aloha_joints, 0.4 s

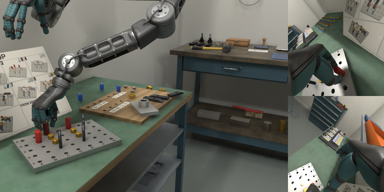R joints 47 7 -38 89 12 -93 37, 634 -48 370, 0 0 -100, 100 0 0, 96, tips 15 -12 123, 21 106 124, 4 106 125, -13 107 122. L joints 48 0 -84 51 20 -42 56, 580 -80 52, 0 0 -100, -95 32 0, 16, tips 15 -25 124, 15 -68 125, 7 -43 65, -10 -41 59. Torso joints 553. Base. Camera 1303 565 471, -88 -35 -32, -38 93 1
[0.836, 0.004, -1.458, 0.888, 0.345, -0.739, 0.976, 0.16, 0.015, -0.025, 0.124, 0.015, -0.068, 0.125, 0.007, -0.043, 0.065, -0.010, -0.041, 0.059, 0.825, 0.126, -0.656, 1.554, 0.209, -1.620, 0.647, 1.00, 0.015, -0.012, 0.123, 0.021, 0.106, 0.124, 0.004, 0.106, 0.125, -0.013, 0.107, 0.122, 0.553, 0.000, 0.000, 0.000]

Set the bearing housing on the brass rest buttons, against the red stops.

[0.842, 0.155, -1.445, 1.244, 0.283, -0.992, 1.134, 0.26, 0.015, -0.015, 0.124, 0.015, -0.079, 0.125, 0.007, -0.043, 0.072, -0.010, -0.040, 0.065, 0.824, 0.127, -0.656, 1.555, 0.209, -1.621, 0.648, 1.00, 0.015, -0.012, 0.123, 0.021, 0.106, 0.124, 0.004, 0.106, 0.125, -0.013, 0.107, 0.122, 0.553, 0.000, 0.000, 0.000]
